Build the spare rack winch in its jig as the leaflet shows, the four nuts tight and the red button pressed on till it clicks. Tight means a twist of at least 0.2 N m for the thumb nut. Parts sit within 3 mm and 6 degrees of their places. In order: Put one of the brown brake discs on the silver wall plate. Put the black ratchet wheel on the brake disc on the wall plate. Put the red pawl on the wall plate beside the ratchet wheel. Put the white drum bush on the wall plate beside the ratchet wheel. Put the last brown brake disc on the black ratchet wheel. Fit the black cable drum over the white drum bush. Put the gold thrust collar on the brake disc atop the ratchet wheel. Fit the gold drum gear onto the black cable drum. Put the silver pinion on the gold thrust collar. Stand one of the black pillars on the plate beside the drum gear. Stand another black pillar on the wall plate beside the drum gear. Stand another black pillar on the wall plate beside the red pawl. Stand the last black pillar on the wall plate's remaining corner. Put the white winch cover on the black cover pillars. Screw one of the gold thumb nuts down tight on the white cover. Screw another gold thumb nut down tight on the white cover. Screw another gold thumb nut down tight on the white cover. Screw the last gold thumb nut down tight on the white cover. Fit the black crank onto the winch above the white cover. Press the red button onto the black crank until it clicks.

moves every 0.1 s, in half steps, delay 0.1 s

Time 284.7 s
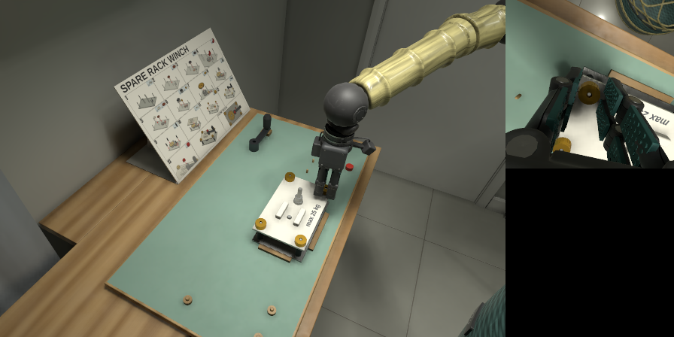C545 R550655394500600499478500402030e652574452

R500500500
R498500499500498500500
R500500500500510500500
R500500500500548500500
R500500500500584500500e502484494
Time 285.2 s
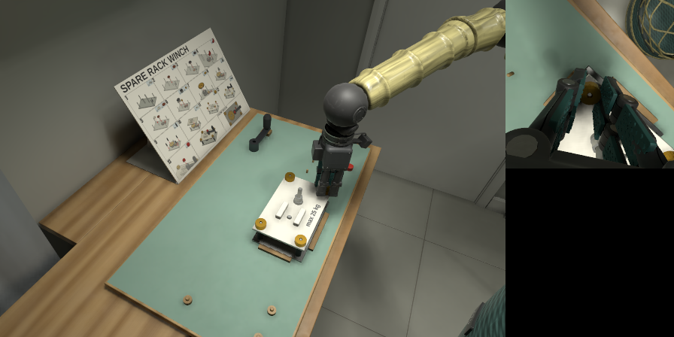C545 R550655394500600500498500400020e652575452

R498500499500598500500
R498500499500600500500e500482494
R498500499500600500500
R498500499500600500500e499476491
R498500499500600500500
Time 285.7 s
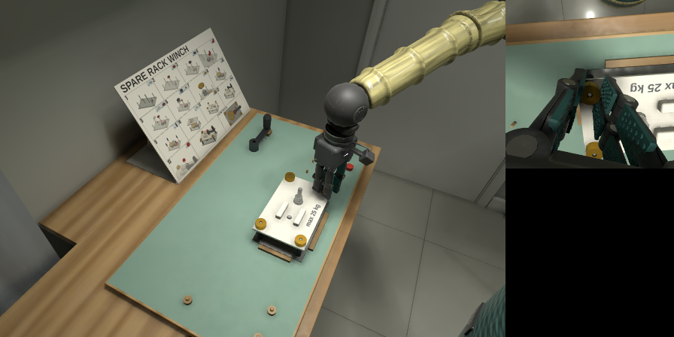C545 R550655394500600499421499439020e652570450

R498500499500600500500e498476490
R498500499501600498500
R498500499501600498500e496476490
R498500499500600500500
R498500499500600500500e495472485
